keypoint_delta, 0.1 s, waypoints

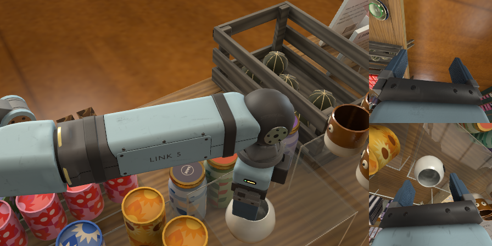R 103 558 382, -1 100 0, 35 0 94, 78. L -293 343 1071, 0 100 0, -52 0 85, 94. Camera 842, -1 72 69, 100 2 0

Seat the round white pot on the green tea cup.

R502500495504499496502500497 L500500500
